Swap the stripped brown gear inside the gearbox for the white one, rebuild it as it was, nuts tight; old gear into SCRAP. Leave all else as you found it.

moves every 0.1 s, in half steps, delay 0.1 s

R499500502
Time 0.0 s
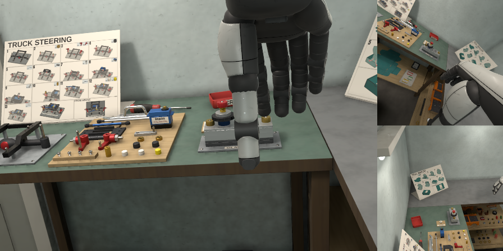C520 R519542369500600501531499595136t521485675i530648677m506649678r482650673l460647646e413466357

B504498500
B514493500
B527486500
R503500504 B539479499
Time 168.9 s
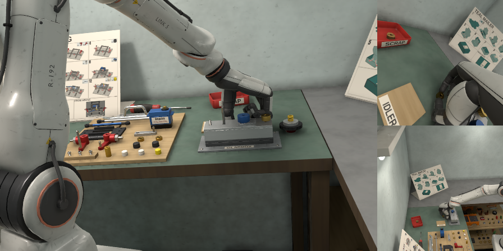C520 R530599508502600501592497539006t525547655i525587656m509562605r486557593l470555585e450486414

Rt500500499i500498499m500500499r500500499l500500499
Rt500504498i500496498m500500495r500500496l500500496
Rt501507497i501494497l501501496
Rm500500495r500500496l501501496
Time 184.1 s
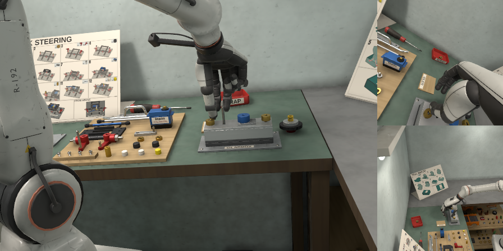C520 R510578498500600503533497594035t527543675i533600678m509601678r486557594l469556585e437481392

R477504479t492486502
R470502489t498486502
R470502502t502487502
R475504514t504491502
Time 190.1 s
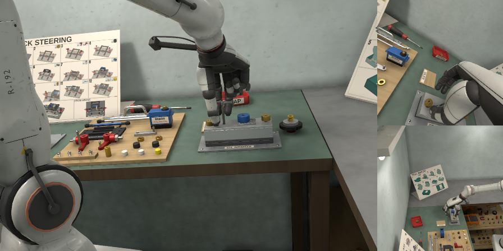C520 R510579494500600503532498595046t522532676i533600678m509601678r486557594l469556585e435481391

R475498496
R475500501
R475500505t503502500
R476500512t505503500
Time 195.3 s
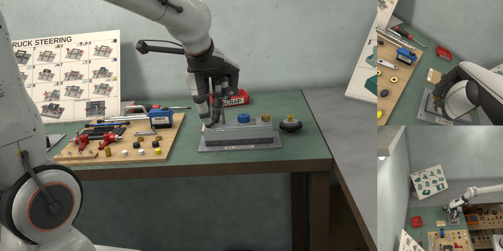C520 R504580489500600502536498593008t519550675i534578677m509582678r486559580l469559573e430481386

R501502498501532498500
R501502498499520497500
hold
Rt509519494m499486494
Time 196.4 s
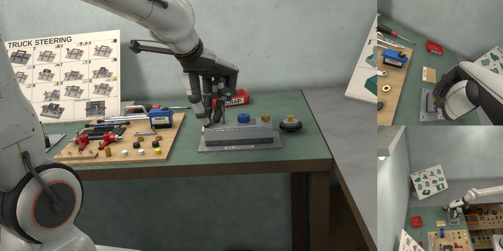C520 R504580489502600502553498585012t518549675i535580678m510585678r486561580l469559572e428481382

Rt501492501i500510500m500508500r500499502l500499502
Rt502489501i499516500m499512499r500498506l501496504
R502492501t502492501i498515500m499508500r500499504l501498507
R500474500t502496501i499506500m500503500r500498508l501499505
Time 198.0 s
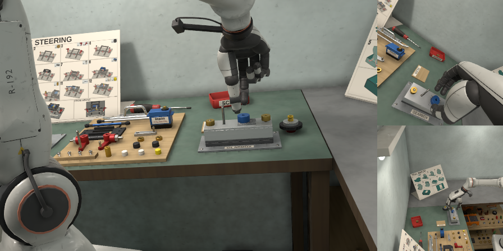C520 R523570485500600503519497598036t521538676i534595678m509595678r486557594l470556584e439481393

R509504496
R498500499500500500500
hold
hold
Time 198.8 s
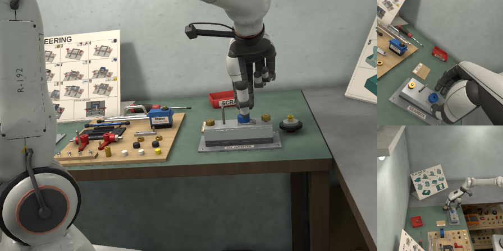C520 R525574486500600502513498599036t521538676i534595678m509595678r486557594l470556584e444481396

R498518499
hold
hold
Rm500499500
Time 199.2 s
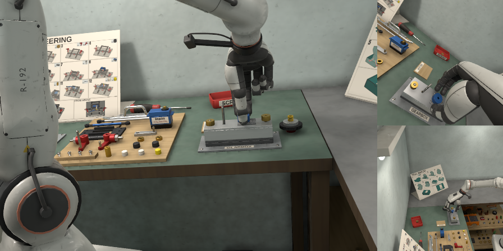C520 R524578487500600502513498599036t521538676i534595678m509595678r486557594l470556584e444482396

Rt500504500i500496500m500495500
hold
Rt500504500i500496500m500495500
Rt500503500i500496500m500495500
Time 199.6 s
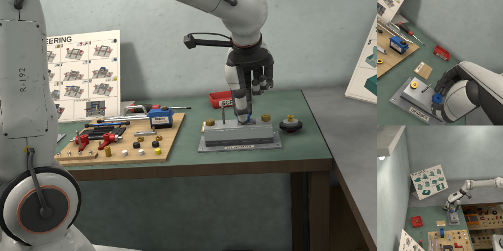C520 R524578487500600503513497599028t521541676i534591678m509591678r486557594l470556584e444482396

Rt500503500i500496500m500495500
Rt500499500i500496500m500499500
Ri500496500
Ri500496500m500501499
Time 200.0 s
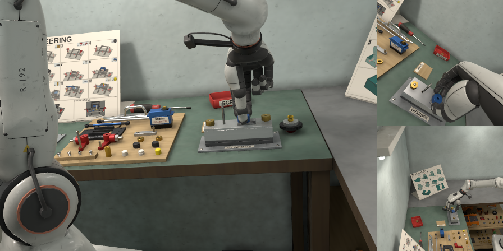C520 R524578487500600503513497599024t521542677i534587678m509588678r486557594l470556584e444482396

Rt500501500i499500500m500499500
Rt501507499i499499499m500497499r500500499l500500499
Rt501509498i499498499m500496499r500500496l500500496
Ri500497499l501501496
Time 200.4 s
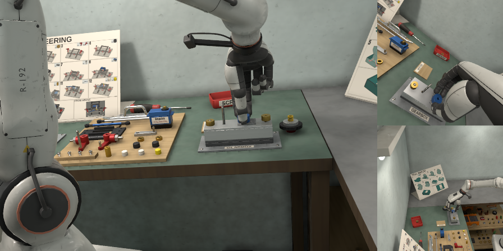C520 R524578487500600502513497599022t521543676i533586678m509587678r486557593l470556584e444482396

Rt500508498i500496499m500495498r500500496l501501496
Rt500509498i499495499r500500496l501501497
Rr500500496l500501497
Rt501510498i499495499m499494498r500501496l500501497
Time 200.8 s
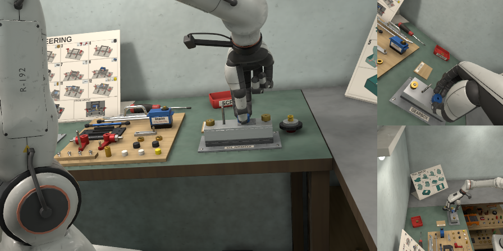C520 R524578487500600503513497599021t521543676i533585678m509587678r486557587l470557578e444482396

Rt501511497r500501496l500501497
R498490499i499494498r499501496l500501497
R498478499m500494498r499501496l500501497
R500462500t501511497
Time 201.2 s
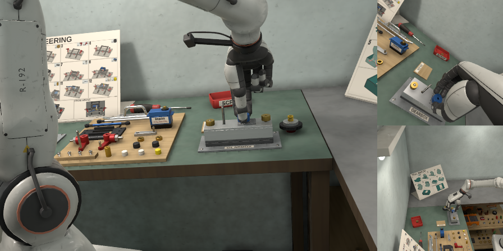C520 R524577487500600502513498599020t521544676i533585678m508586678r486558582l469559574e444482396

R500448500t501512497r500502498
R486440502t501513497
R465442502i499494498m500493497r500502499
R451454504t501514496
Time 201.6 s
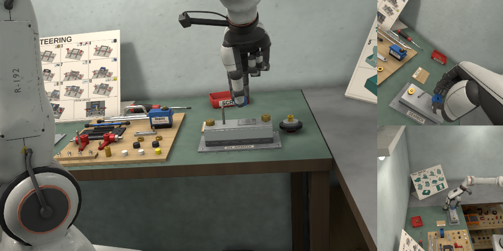C520 R522566487500600503513497599020t521544676i533585678m509586678r486560580l469559573e441481394

R446470504
R458494503
R479512503i499493498
R494516499
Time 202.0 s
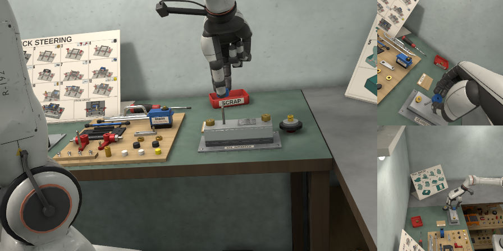C520 R512561488501600502513497599020t521544676i533585678m509586678r486560580l469559573e434481389

hold
hold
R499504502
R501508503
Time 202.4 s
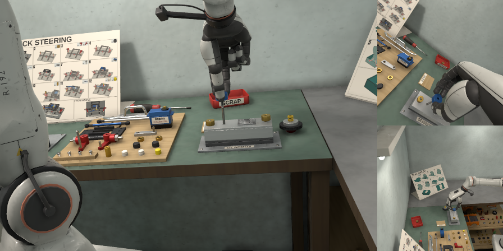C520 R512563488500600503513497599020t521544676i534585678m509586678r486560580l469559573e434481389

R499510502
R500508500
hold
R501500498
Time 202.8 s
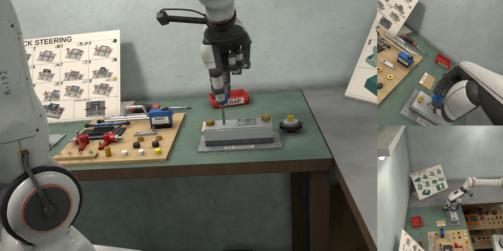C520 R512565489500600502513498599020t521544676i534585678m509586678r486560580l469559573e435481390

hold
hold
R498514499
R498532499
R500540500
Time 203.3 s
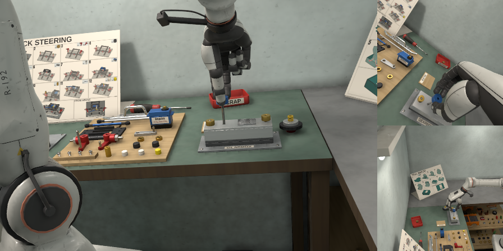C520 R512566488500600502513498599020t521544676i534585678m509586678r486560580l469559573e435481390

R500540500
R498536499
R499530497
R501522498
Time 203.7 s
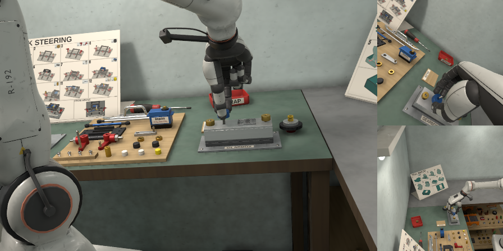C520 R512575489500600502513498599020t521544676i534585678m509586678r486560580l469559573e437481392

R498516499
R498508499
hold
hold
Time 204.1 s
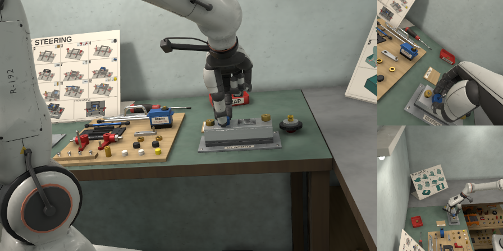C520 R512579489500600502513498599020t521544676i534585678m509586678r486560580l469559573e437481392

Rt501507499i499497499m500496499
R500498500t500499500i500499500m500499500
Ri500501500m500501500
R500498500500498500500t500499500i500502500m500502500
Rt500499500i500503500m500503500
R499498497t500498500i500503500m500503500
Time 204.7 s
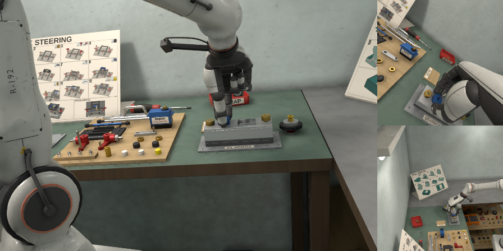C520 R512579489500600502512498599024t521541677i534586678m509587678r486560580l469559573e438481392

R499496497t500492500i500510500m500509500r500500504l500499502
R498492499t500491500i500512500m500511500r500498505l501497508
R500476500t500495500m500508500r500496506l500499506
R500456500r500498507l500499503
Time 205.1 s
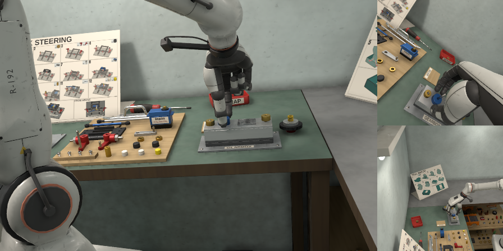C520 R512578489500600503512497599041t521534677i534596678m509597678r486560583l469557576e437481392

R503442499r500499506l500500502
R508442497r500501505l501500502
R525464495r500500503l501500502
R547490495r500500503l500500502
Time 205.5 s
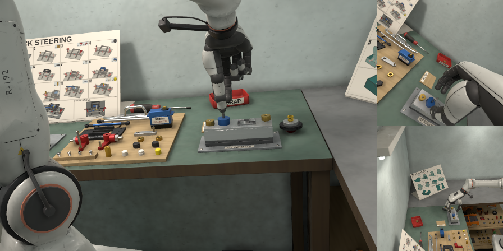C520 R513567488501600503512497599045t521533677i534600678m509600678r486557591l469557581e435481391

R575514493l500500502
R594528492
R588536491l501499501
R569538492l501499501
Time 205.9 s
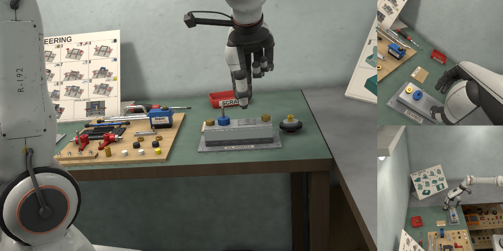C520 R528568487500600502512498599046t521533677i534600678m509600678r486557594l469557583e445482397

R539538495
R513534497l500500501
R500518500
hold
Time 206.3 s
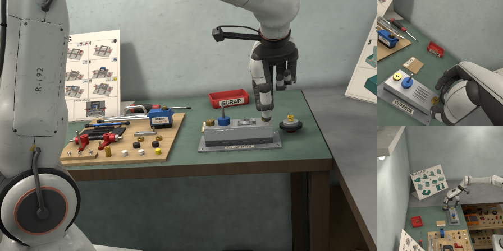C520 R538577486499600502512498599046t521533677i534600678m509600678r486557594l470556584e454484401

hold
hold
R498500499
hold
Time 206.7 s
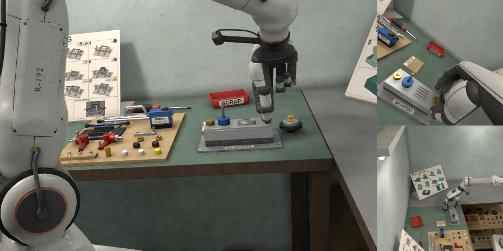C520 R538578486500600503512497599046t521533677i534600678m509600678r486557594l469556585e454484401

R498500499
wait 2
R498498499
hold
R498498508
R502498523
R496500529
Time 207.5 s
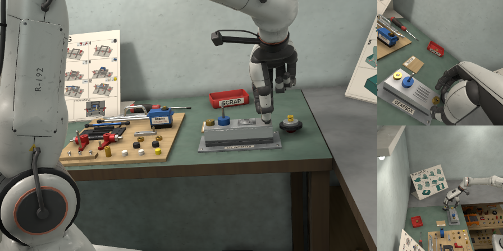C520 R538578487500600503512497599046t521533677i534600678m509600678r486557594l469556585e454484401

R485500521
R478498520t502504500
R485500526t503507499
R499500529t502509499
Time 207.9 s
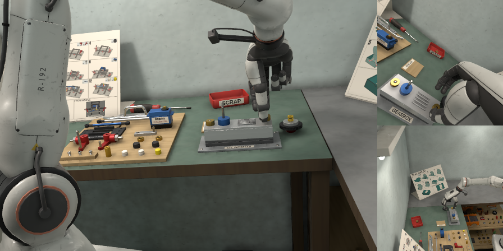C520 R536578492500600502512498599052t520526677i534600678m509600678r486557594l469556585e455484403

R513500527t500511499
R525500517t497510499
R532500503
R531500489t493503499
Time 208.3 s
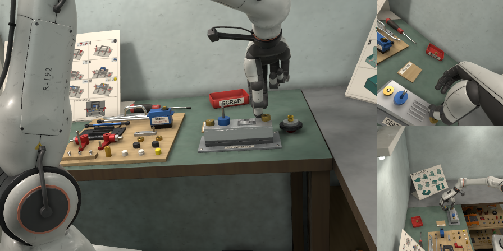C520 R537578498500600502512498599043t527536677i534600678m509600678r486557594l469556585e457486406

R523500478t496499500
R511500474t496495500
R499500470t496491501
R485500472t498490502
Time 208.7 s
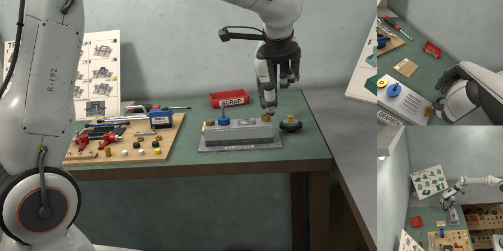C520 R542578495500600502512498599036t520542675i534600678m509600678r486557594l469556585e460486406

R474500480t501489502
R468502493t504490502
R466504505t507493502
R471504517t509497501
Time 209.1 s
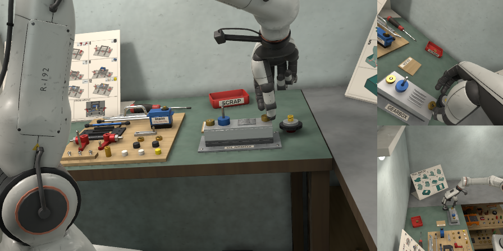C520 R539577491501600503512497599048t514531676i534600678m509600678r486557594l469556585e456485403

R483502525t508503500
R497500528t505507499
R511498526t502509499
R522498518t499510499
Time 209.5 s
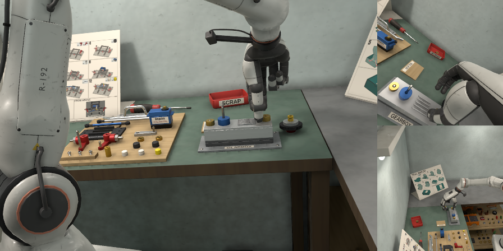C520 R535578495500600502512498599054t525524677i534600678m509600678r486557594l469556585e455485404

R531500505t495510499
R531500491t492507499
R529498479t488502500
R515498471t491496500
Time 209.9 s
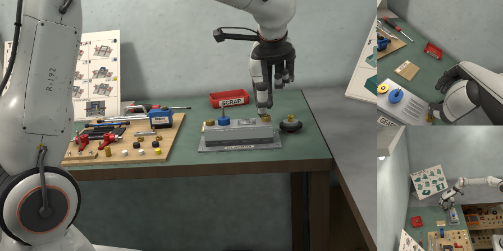C520 R540578497500600502513498599039t527539676i534600678m509600678r486557594l469556585e459486406

R500498469501500498500t492491501
R485498472t496488502
R472500479t500490502
R469502491t503491502
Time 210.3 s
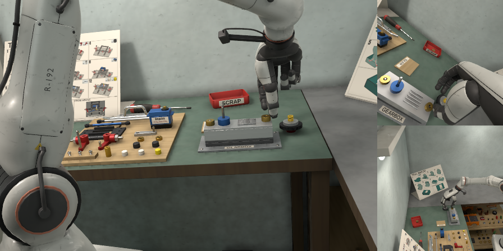C520 R542578492501600503513497599040t515538675i534600678m509600678r486557594l469556585e458485404

R468502506t507493501
R473502518t509498501
R482500527t509503500
R497500528t506507500
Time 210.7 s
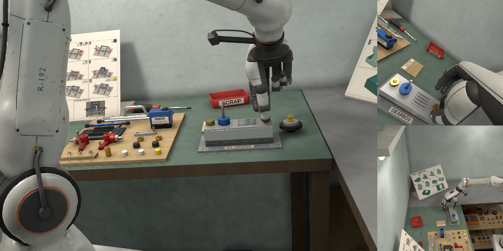C520 R536578492501600503512497599055t518524677i534600678m509600678r486557594l469556585e454484403

R511500526t503510499
R522500518t499510499
R530500507t495510499
R531500491t492507499
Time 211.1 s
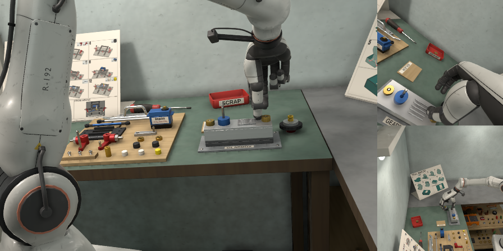C520 R537578497500600502513498599048t530530677i534600678m509600678r486557594l469556585e457485406

R529500479t488502499
R514500473t492497500
R500500469t493492501
R486502470t496490502
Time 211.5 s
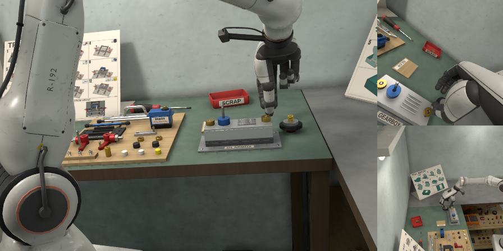C520 R542578495500600503513497599035t521543675i534600678m509600678r486557594l469556585e460486406

R474502480t500489502
R468502493t503490502
R466502505t506492502
R473502518t508496501
